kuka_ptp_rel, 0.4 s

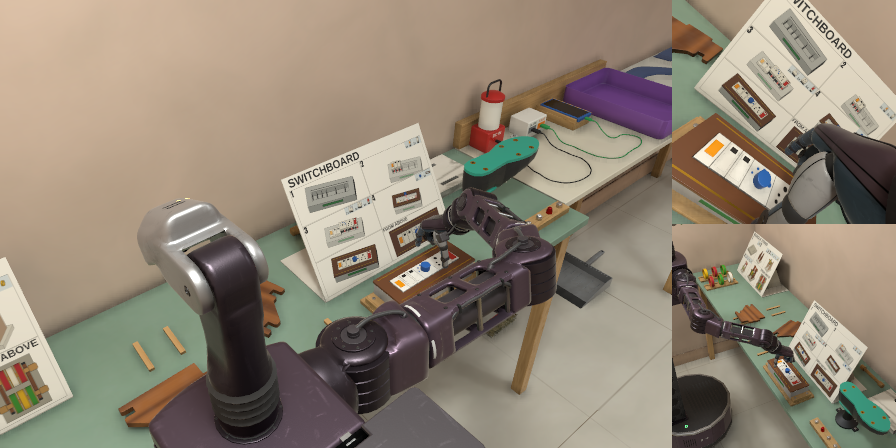R joints 85 101 -101 71 118 -43 -36, 341 -624 904, 0 0 -100, 99 -10 0, 53, tips 13 -6 104, 13 84 105, 5 37 62, -8 33 56, -18 33 49. Torso joints 638. Base. Camera -277 138 1713, 62 -50 -60, -64 -77 -2

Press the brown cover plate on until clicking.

PTP_REL {A1 -0.11, A2 3.66, A3 5.92, A4 3.32, A5 -4.06, A6 -5.02, A7 2.79}
GRIP(52.5)
